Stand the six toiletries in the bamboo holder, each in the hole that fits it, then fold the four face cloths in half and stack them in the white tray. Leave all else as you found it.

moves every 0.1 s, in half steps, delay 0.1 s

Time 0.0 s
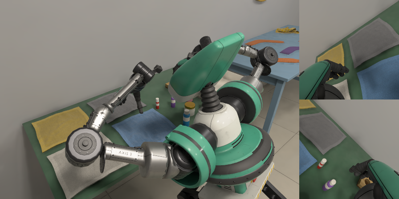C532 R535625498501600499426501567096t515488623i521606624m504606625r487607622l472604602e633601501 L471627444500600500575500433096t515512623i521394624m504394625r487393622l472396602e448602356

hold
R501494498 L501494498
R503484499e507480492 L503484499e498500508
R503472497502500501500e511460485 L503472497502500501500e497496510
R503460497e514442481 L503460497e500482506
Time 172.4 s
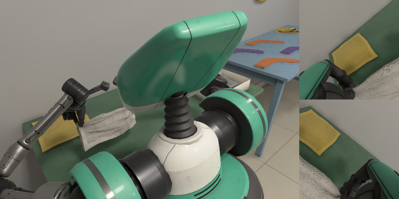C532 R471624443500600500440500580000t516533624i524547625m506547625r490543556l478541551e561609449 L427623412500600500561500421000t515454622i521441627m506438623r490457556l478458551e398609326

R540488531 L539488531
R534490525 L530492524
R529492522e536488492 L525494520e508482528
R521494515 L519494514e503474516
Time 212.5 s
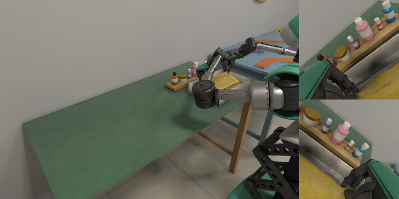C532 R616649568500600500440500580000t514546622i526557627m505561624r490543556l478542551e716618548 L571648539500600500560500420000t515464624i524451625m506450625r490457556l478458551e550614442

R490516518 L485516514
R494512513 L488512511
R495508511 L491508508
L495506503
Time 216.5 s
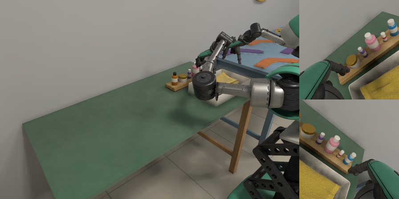C532 R618628565500600500440499580096t515488623i524601626m506606626r490540566l478539559e713610550 L572627537500600501560501420096t515512623i524395625m507393625r490460566l479461559e549605444

R510474487 L510476488
R507482492 L507482492
R504490495 L504490495
L501496498
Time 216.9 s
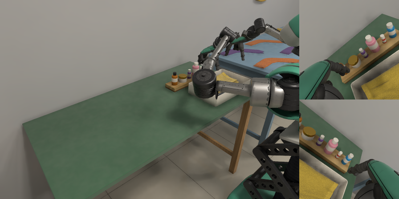C532 R620621562500600500440499580096t515488623i524601626m506606626r490540566l478539559e713608550 L575621533500600501560500420096t515512623i524396625m507393625r490460566l479461559e549603444

hold
hold
hold
R500500500
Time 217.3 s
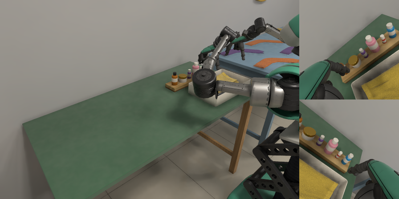C532 R621620562500600500440500580096t515488623i524601626m506606626r490540566l478539559e713608550 L575620533500600500560500420096t515512623i524396625m507393625r490460566l479461559e549602444

hold
hold
hold
hold
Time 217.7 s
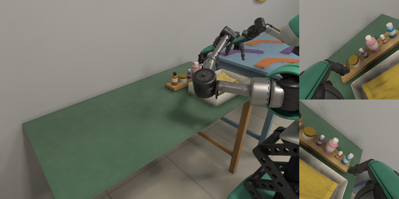C532 R621620562500600500440500580096t515488623i524601626m506606626r490540566l478539559e713608550 L575620533500600500560500420096t515512623i524396625m507393625r490460566l479461559e549602444

hold
hold
hold
hold
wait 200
done
